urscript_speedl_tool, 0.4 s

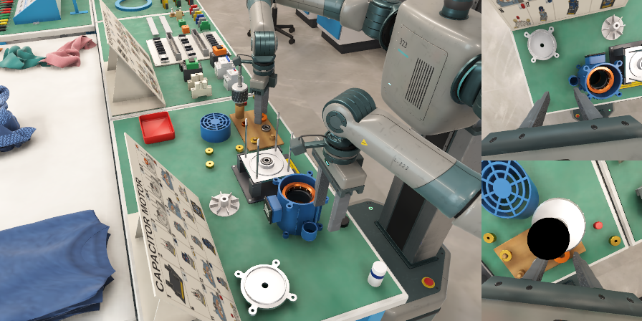R 73 777 1129, 0 100 0, 32 0 95, 58. L 188 643 567, 0 100 0, -27 0 96, 62. Base. Camera 1621, 0 66 75, 100 0 0

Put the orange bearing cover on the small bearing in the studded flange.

speedl(in_tool([-0.001, -0.001, -0.001, 0.00, 0.00, 0.00]), a=5) # right
rq_move(179) # right
speedl(in_tool([0.000, 0.000, 0.000, 0.00, 0.00, 0.00]), a=5) # left
rq_move(132) # left
set_base([0.000, 0.000, 0.000])
